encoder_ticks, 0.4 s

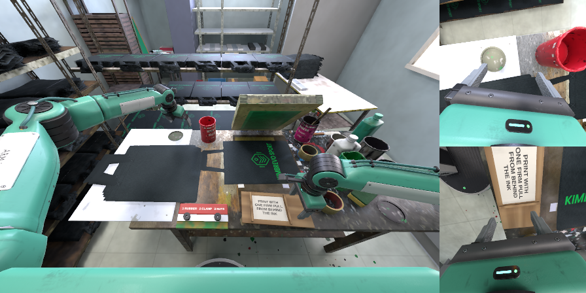R joints 83 70 -100 139 75 -81 -19, 366 -284 99, -1 0 -100, 100 -1 -1, 78. L joints 93 30 -105 65 92 -59 18, 813 223 143, 33 -11 -94, -32 -95 0, 110. Torso joints 619. Base. Head 0 45. Camera 137 -1 630, 71 0 -71, 0 -100 0
2987,2848,908,3631,2905,1129,1831,78,3108,2385,848,2783,3096,1375,2249,110,619,0,0,2048,2047,2559

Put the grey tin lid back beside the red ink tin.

2987,2849,908,3631,2904,1128,1832,78,3015,2388,890,2654,3129,1414,2048,110,620,0,0,2048,2047,2559
